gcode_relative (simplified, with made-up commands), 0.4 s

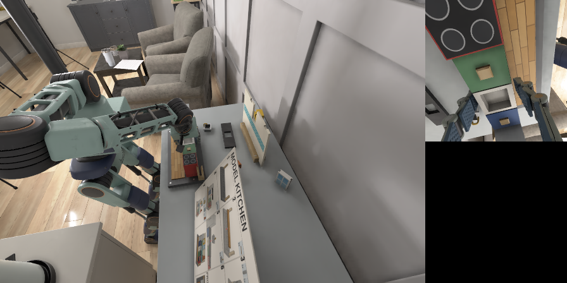R 356 -26 84, -2 42 -91, -100 -4 0, 66. Base. Camera 429 -610 698, 4 68 -73, 99 -12 -5

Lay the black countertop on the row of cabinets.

G91 G1 X0.5 Y-3.0 Z17.6
